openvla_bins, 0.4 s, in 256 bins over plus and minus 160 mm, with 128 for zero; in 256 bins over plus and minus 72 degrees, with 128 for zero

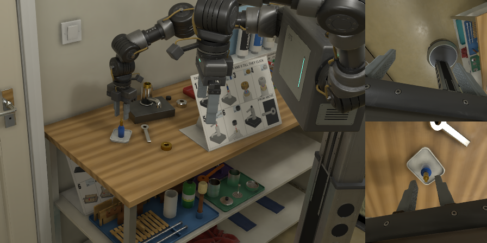R -237 -27 1961, -7 86 50, 83 33 -45, 34. L 52 -37 1118, -8 86 50, -12 -50 86, 110. Base. Camera 1890, 8 -87 -50

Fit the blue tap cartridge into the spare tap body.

127 144 137 128 128 128 78 128 128 128 128 128 128 255 128 128 128
